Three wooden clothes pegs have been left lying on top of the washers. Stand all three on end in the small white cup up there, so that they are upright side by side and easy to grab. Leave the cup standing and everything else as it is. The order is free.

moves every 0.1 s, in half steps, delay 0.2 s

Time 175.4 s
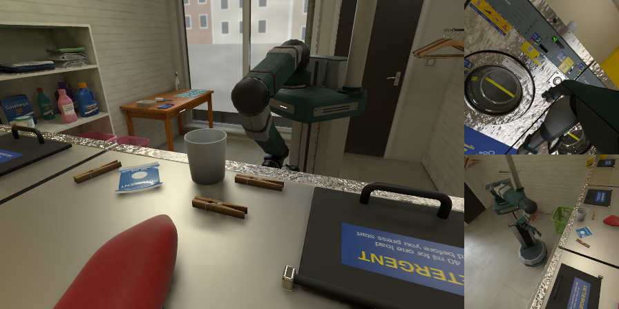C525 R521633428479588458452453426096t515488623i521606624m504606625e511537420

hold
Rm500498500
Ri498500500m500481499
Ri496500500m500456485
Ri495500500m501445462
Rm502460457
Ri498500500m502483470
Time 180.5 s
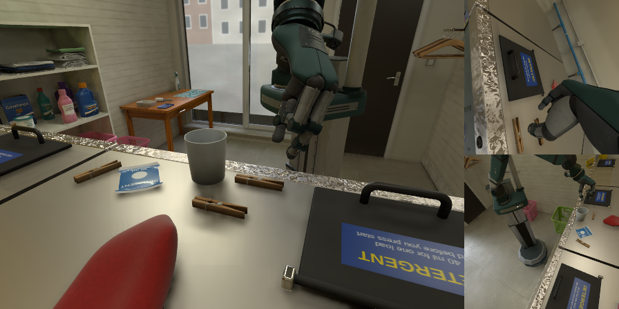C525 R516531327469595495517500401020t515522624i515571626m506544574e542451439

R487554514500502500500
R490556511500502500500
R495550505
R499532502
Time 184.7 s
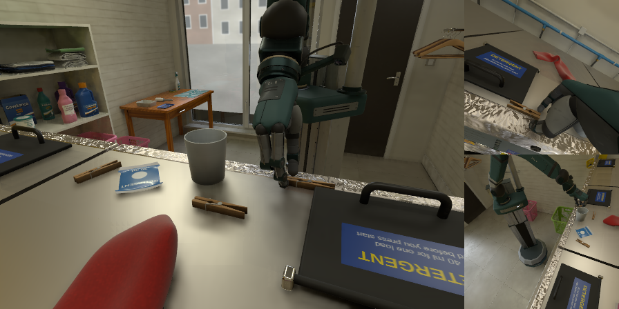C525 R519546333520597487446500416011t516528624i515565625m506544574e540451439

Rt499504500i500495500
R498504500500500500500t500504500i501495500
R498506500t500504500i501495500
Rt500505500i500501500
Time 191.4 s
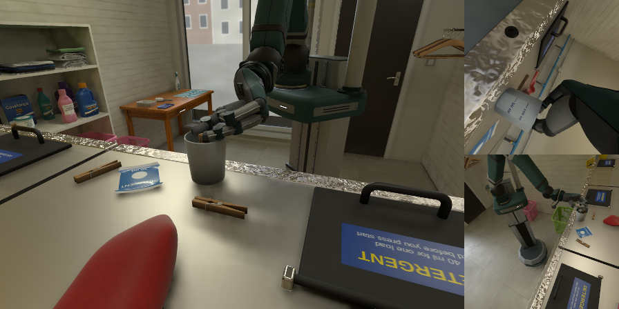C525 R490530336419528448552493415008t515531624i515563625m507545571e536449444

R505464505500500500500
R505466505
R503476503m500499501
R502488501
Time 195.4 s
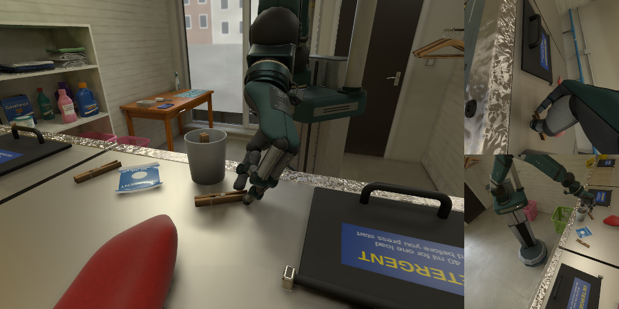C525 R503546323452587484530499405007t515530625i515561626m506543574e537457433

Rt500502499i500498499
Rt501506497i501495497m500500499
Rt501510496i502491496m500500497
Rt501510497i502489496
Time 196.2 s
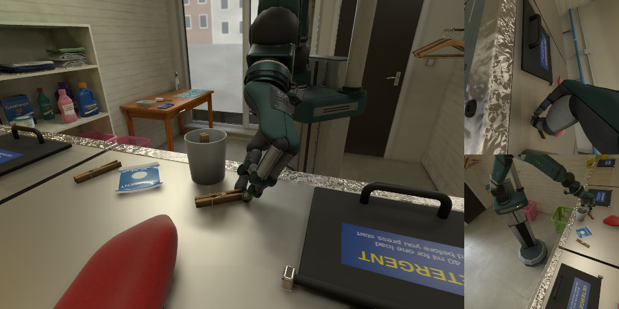C525 R503546323452587484530499405001t515534624i516557625m506544571e537457433

R499490502
R498474500m500500497
R498450500494510491500t501506499i501493498m500500497
R497432503485522481500t501504499i501496499
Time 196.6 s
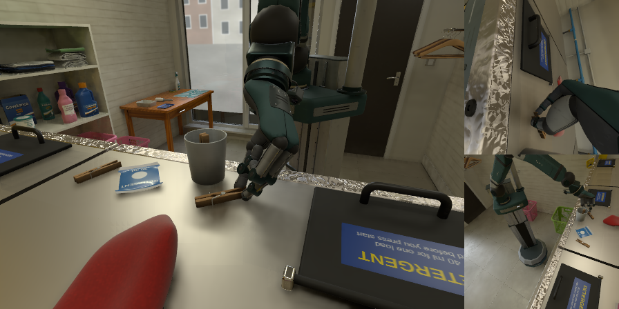C525 R503545324452587485530500405001t515534624i516557625m506544567e537457433

R495430505472532472500
R494436508462538466500m500500501
R492444508457540462500i500495498
R492448508455538460500t501506498i500494498
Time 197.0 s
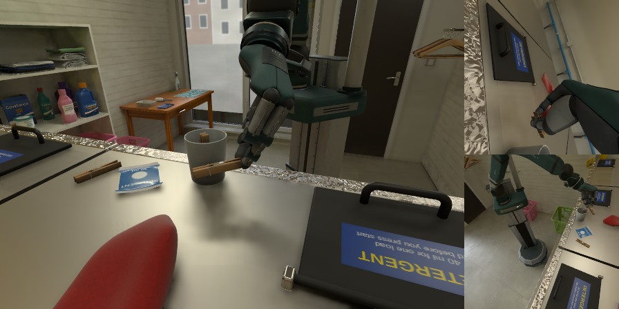C525 R503533324462590479513483402002t515533624i517557626m506544565e538452439

R492452508456536458500t501507498i501493498m500501500
R492454508457534453500t501508498i501492498m500501498
R490456511460532450500t501509498i501491497
R487456512464530447500t501510497i501490496m500500498
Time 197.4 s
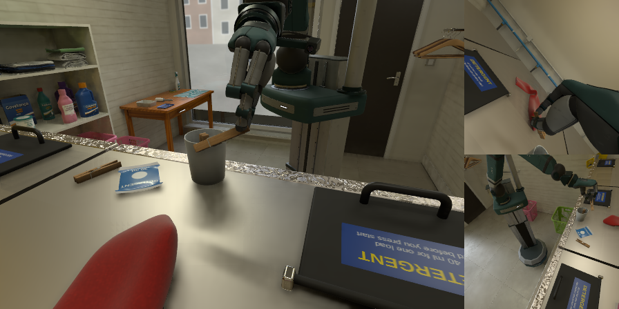C525 R502522325482589459478455413002t515534624i516557626m506544565e539447446

R481458515469530444500i502490496
R476460521472532441500
R468470529478532440500t501507498i501494498
R463478534483532440500t501508498i501493498
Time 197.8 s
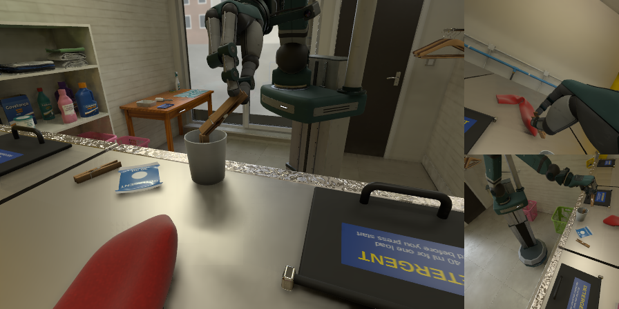C525 R500513327503580440442452434002t515534624i516556625m506545563e539444451

R457492540483534440500t501505499i501496499
R456504544483536442500t501504499m500500502
R454514545483534449500t501505499
R458518544483530459500t501504499i500495498m500499503
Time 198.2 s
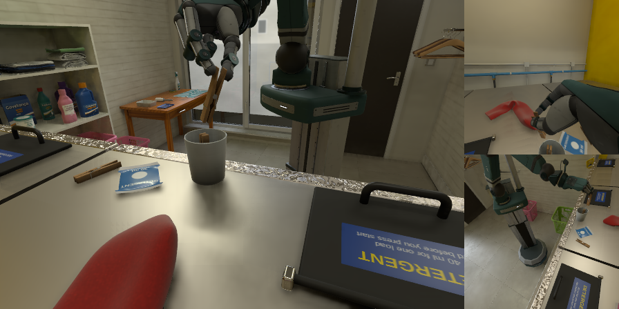C525 R493509333519565427413476457002t515534624i517557626m506545563e538441456

R469514531490518476500
R484506517496508491500
R493502506
hold
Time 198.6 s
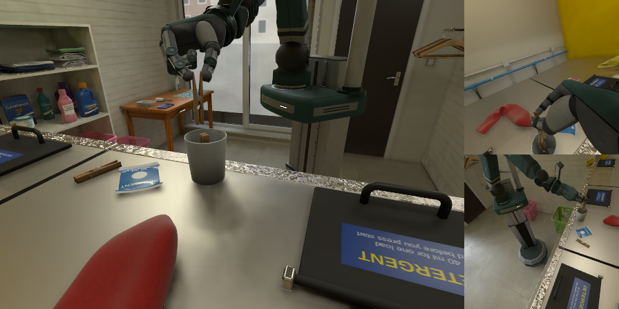C525 R486511340520553418404496474002t515533624i516557625m506544566e537440459

hold
R498500500
hold
R498500500
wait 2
R500500500500500500500
hold
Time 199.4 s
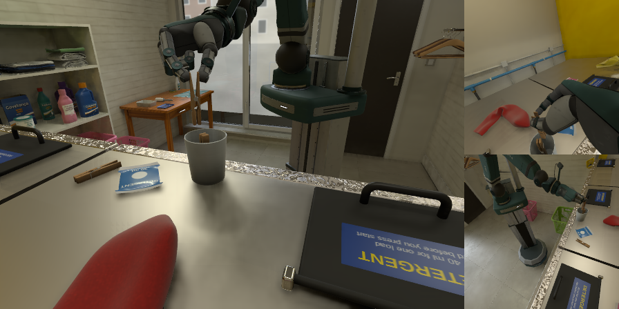C525 R485511340520553418403496474002t515533624i516557625m506544566e537440459

hold
R500508500501500498500
R500520500503502495500
R500536500
R500546500502500500500
R500554500502500500500
R500556500
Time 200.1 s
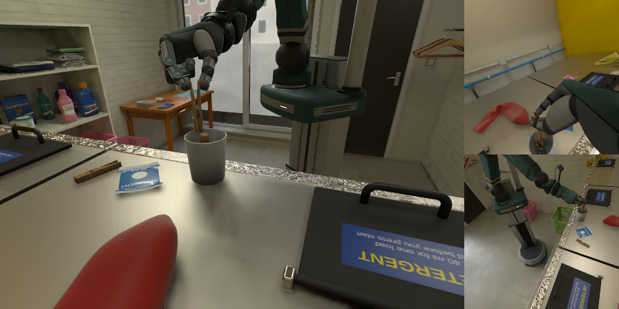C525 R486515340521554418403498475002t515533624i516557625m506544566e536441458

R498550500
R498540500
R500526500
R500514500
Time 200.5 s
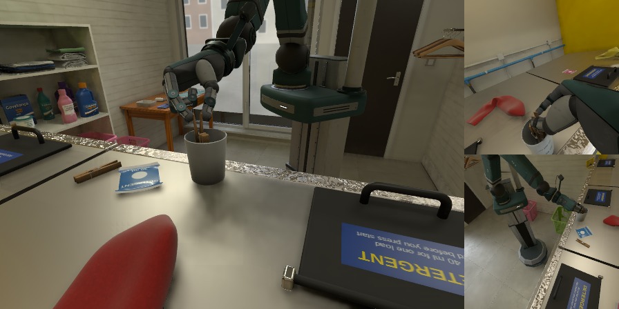C525 R486526340521554419403499475002t515533624i516557625m506544566e533444452

hold
hold
hold
Rt500503499i500498499
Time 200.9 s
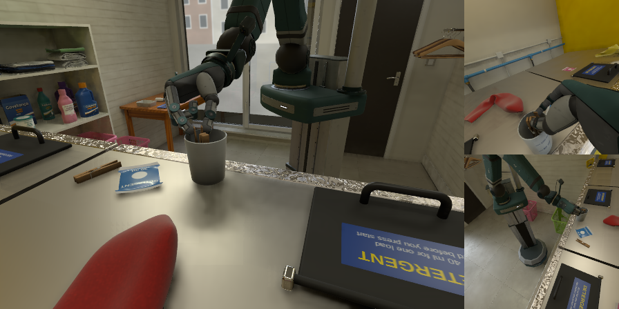C525 R485530340521554419403499475002t515533624i516557625m506544566e532446450

Rt500499500i500499500
Rt500498500i500502500
Rt500496500i499504500
hold
Rt500499500i499504500m500500502
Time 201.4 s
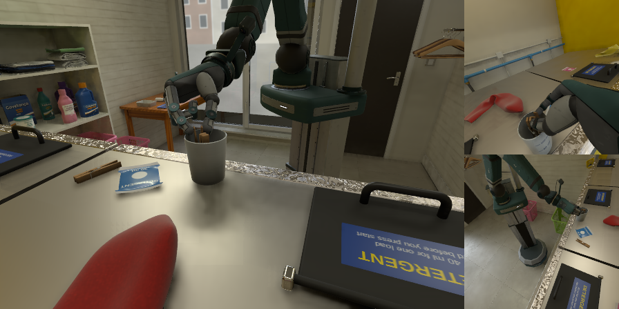C525 R485530340521554419403499475005t515531624i516558625m506544566e532446450

Ri500503500
Rm500500502
R500496502m500500502
R500490502m500500502
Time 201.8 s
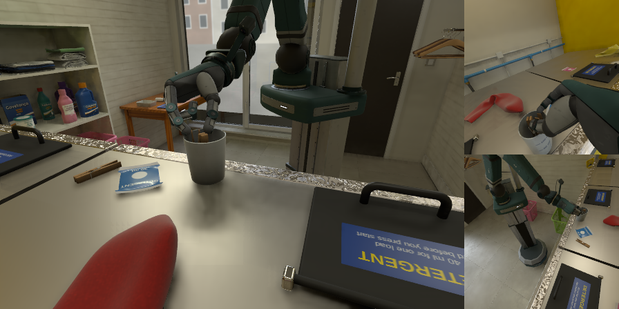C525 R485530340521554419403499475009t515529624i516562625m506544568e532446450

R499480504
R498468507m500500502
R498466509m500500502
R500470506m500500502
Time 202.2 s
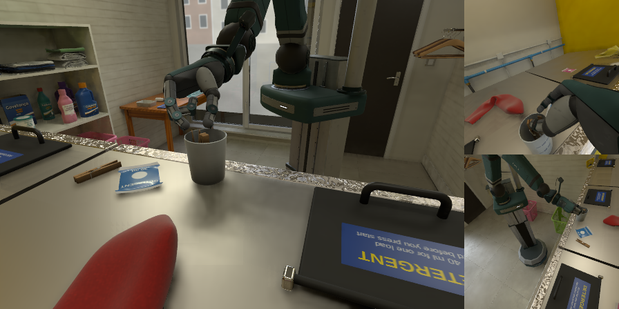C525 R485527341521554419403499475009t515530624i516563625m507544570e533445452

R499482504500500500500m500500502
Ri499501500m500500502
hold
hold
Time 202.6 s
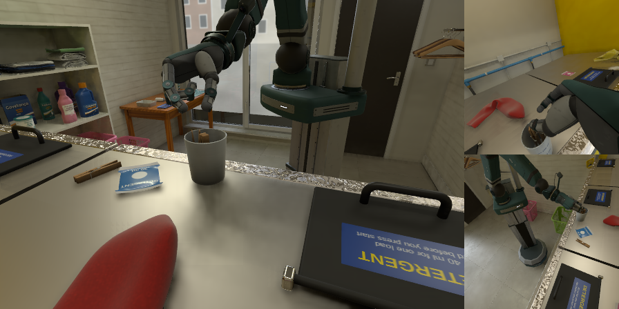C525 R485522342520554419403499475009t515530624i516563625m507544573e534443455

hold
hold
R502500500
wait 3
R484494502502502500500t500488500i500512500
R467488500502504501500
R444488500507506502500
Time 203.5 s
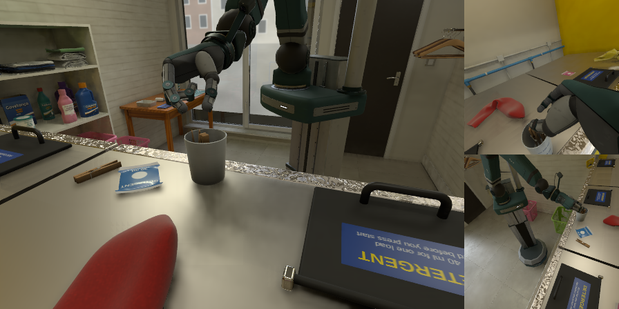C525 R485522342520554419403499475009t515530624i515564625m507544574e534443455

R425496499511508501500
R409510499513508503500
R399524499516508504500
R394534498517506504500
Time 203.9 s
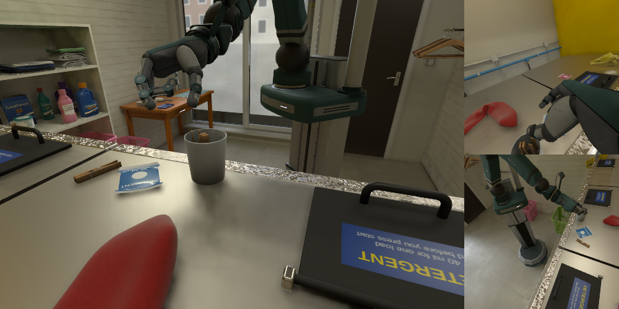C525 R475520341517558420402499479027t515518624i515576625m507544574e531444454

R397540500519506503500
R407552501517504502500
R420562502515504500500
R443566502511502501500
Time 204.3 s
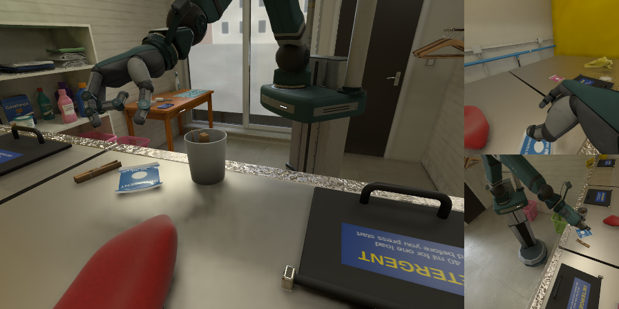C525 R455527341512568428401499483027t515518624i515576625m507544574e522451448

R466564503507500502500
R484554502502500501500
R495542503
R499526502
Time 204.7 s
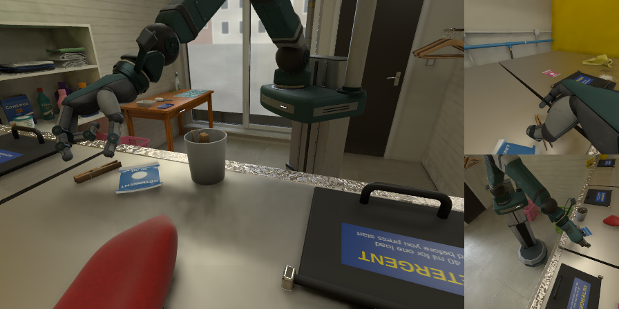C525 R443540341511574434401500484027t515518624i515576625m507544574e514460442

R499512502
hold
hold
hold
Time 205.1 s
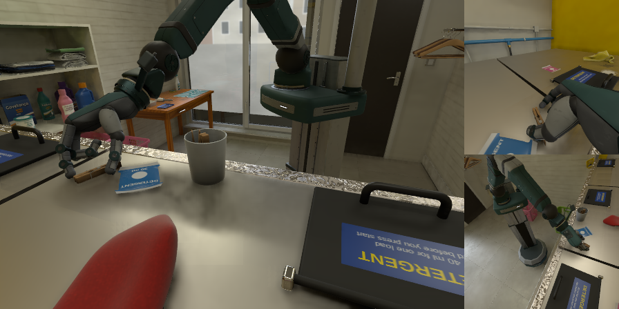C525 R442546341510574434401500484027t515518624i515576625m507544574e512463441

R495500505
R488500509500502500500
R481500513500504500500
R481500515
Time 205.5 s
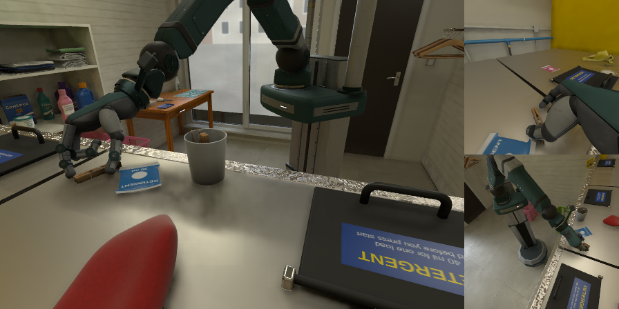C525 R442546341510574434401500485027t516518624i515576625m507544574e512463441

R489500519500502500500
R499500521500502500500t499500500
R510500522
R514500521t498499500
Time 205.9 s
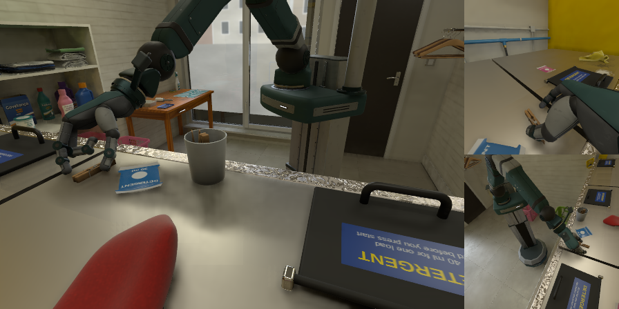C525 R439546345509574433401500487027t516518624i515576625m507544574e511463442

R512500513
R506500507
R502500501
hold
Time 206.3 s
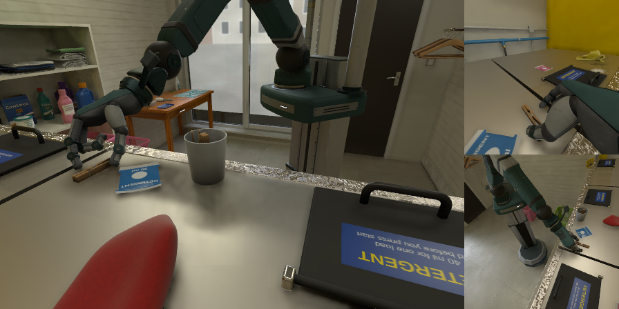C525 R441546348508574433401500487027t515518624i515576625m507544574e512460444

hold
R502502508t499505500i500495500
R502502514t500505500
R497502519500502500500t500505500i500495500
R489500519500504500500t499504500i500495500
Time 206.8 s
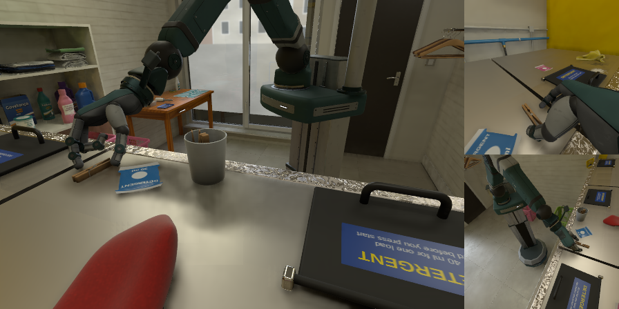C525 R441546349508574433401500487026t515518624i515575625m507544574e512459444

R484500517t499504500i500495500
R483500513500502500500t499504500i500495500
R488502509500502500500t499505500i500495500
R494502508t499505500i500495500
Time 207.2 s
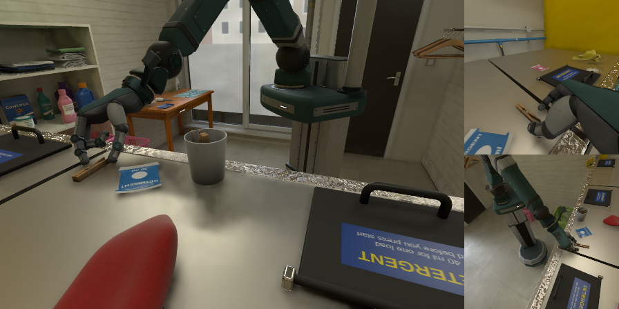C525 R440546352507574433401500489017t516524625i515568625m507544574e512458446

Rt499505500i500495500
Rt498505500i500495500
Rt499506500i501495500
Rt499506500i501494500
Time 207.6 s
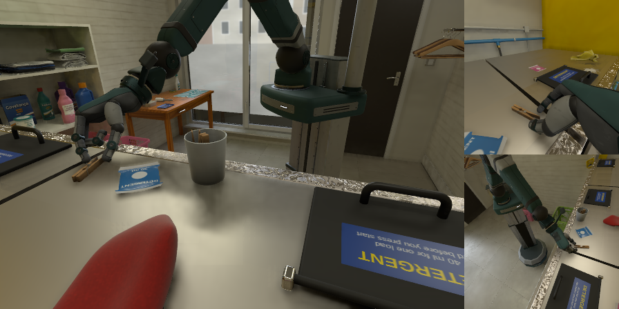C525 R438546354506574433400500490009t516529625i515563626m507544574e512458446

Rt499506499i501494500
Rt498503499i500498499
Rt499507498i501494498m500500499
Rt499511496i501491496m500500497
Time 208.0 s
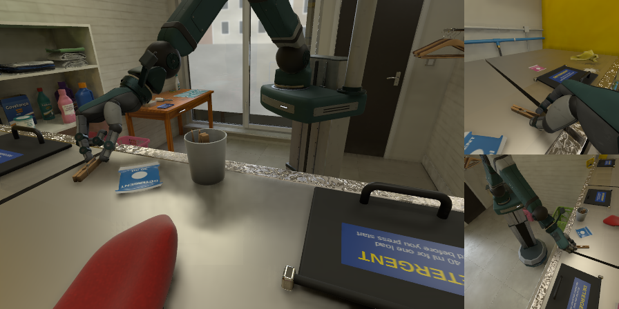C525 R438546354506574433400500490002t517533625i516558626m507544574e512458447

Rt500512496i502489496
Rt500512496i502489496m500500497
Rm500500497
Rt499508498i501492498m500500497
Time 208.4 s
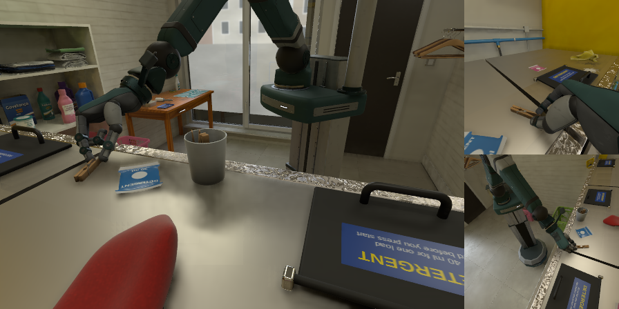C525 R438547354506574433400500490001t517535624i516557625m507544572e512458446

R500500500t499505499i500495499m500500497
R500488500i500494498m500500497
R502474500500498502500
R510448498504492509500
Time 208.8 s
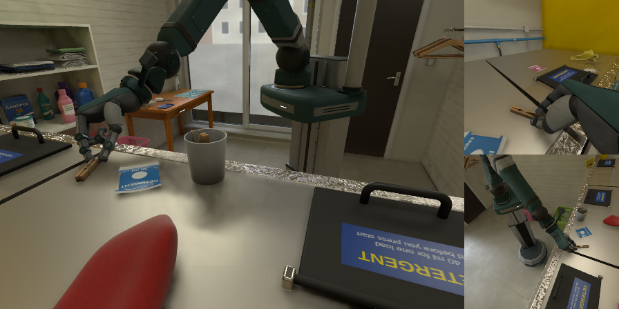C525 R438547354506574433400500490001t516535625i516558626m507544568e512458447

R519428495511482518500
R530420490517472533500m500500501
R542426485518462545500
R547436484518460553500
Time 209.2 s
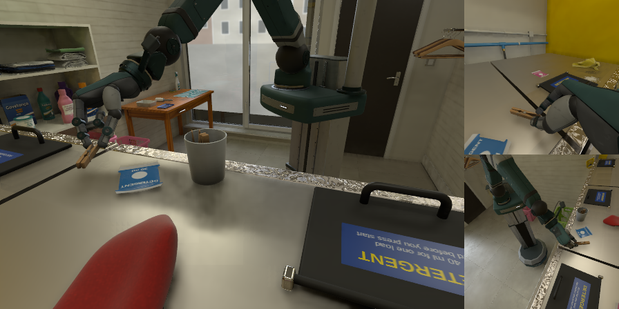C525 R440537353506577436401494484002t516534625i516557626m507544566e515454449

R548444486519460557500
R548450486519462557500t501507498
R550452485521462559500
R553458482525464556500
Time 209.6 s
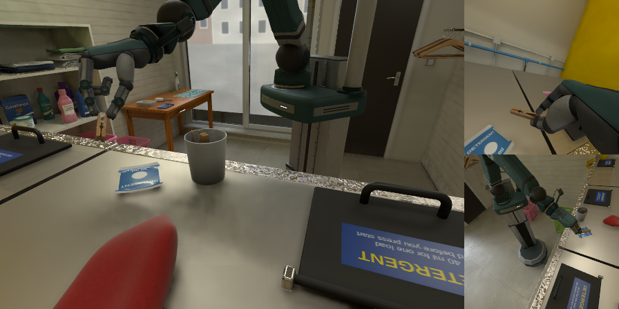C525 R448524351492584447417465457002t515534625i516557626m507544567e522448454

R557464481530464554500
R559468481534464551500
R561474482537462548500
R563480482541462545500
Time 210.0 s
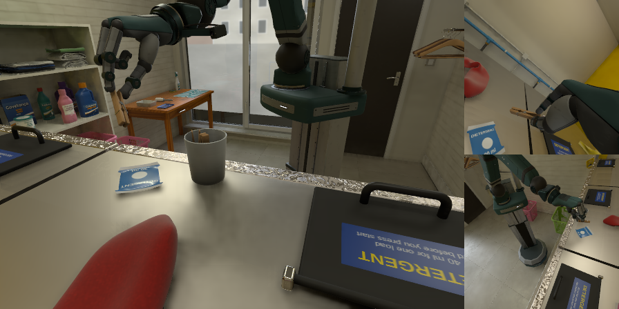C525 R457515349470585457451447431001t516535625i516558626m507544567e529443457

R565484479544460542500
R565488479545460538500t501507498i501493498
R567492479544458536500t502506498
R573498479541456537500i501494498m500500499
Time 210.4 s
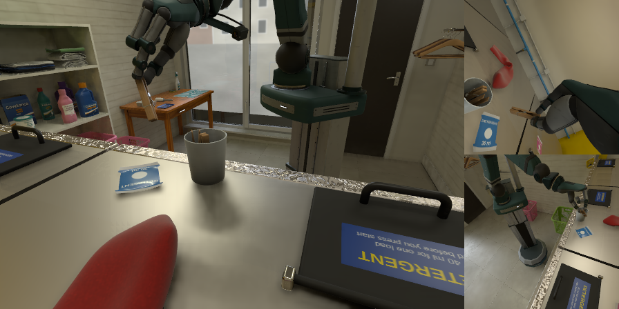C525 R469511346452582470489460409001t516535625i516558626m507544567e534441458

R576502481537454538500i501493498
R576506482529458534500t500506499i501494498
R568508484521466526500i501493498
R546506488512480513500i501494498
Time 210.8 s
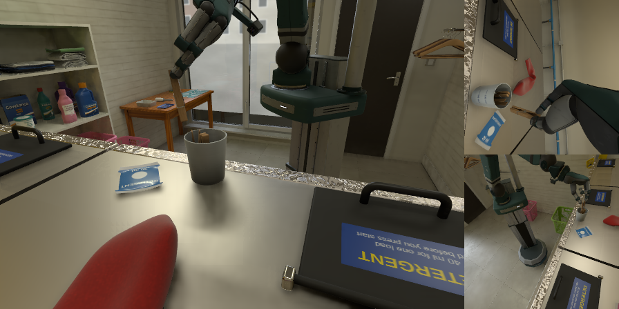C525 R482510342438575476525490404001t517534624i516557626m507544566e538441458

R523502494503492505500
R510502498500498500500
Rm500500501
hold
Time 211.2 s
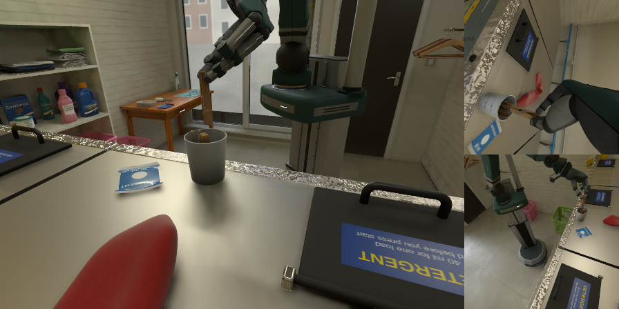C525 R492511339433569472542503409001t516534625i516557626m507544566e541440457

hold
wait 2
R499508502502498501500
R497520503505498503500
R496536501
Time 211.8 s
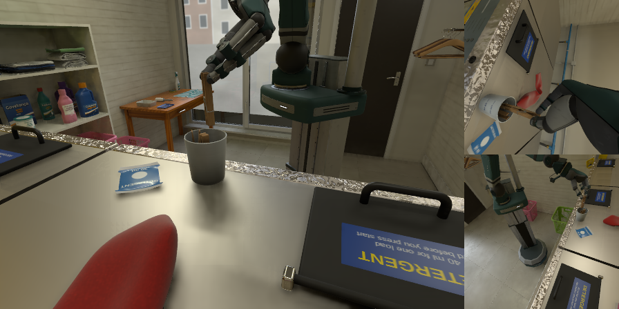C525 R492511339434569472542503409001t516534625i516557626m507544567e541440457

R498548500
R500556500
R500558500
R500550500
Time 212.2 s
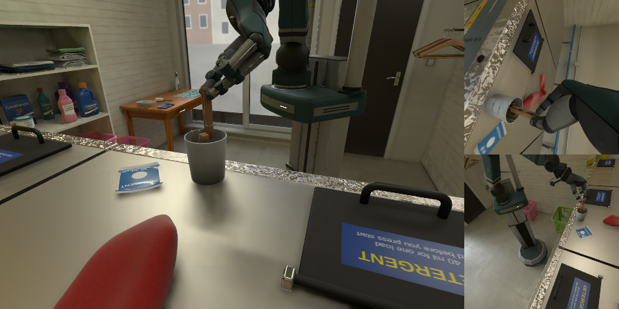C525 R492517340433569473542505410001t516534625i516558626m507544567e540442455

R500540500
R500526502
R502514501
hold
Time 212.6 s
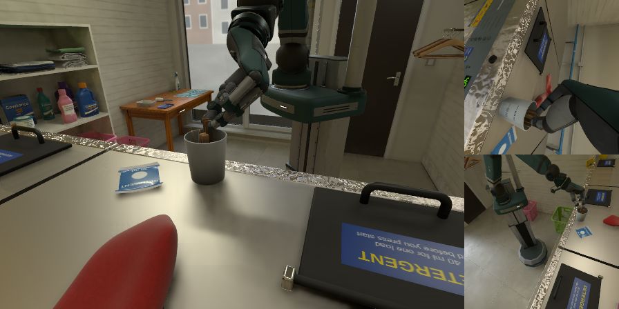C525 R492528340433569473542505410001t516534625i516558626m507544567e539444451

hold
R500500500
hold
Rt501504499i501496499
Rt500501500i500499500
Rt500499500i500501500
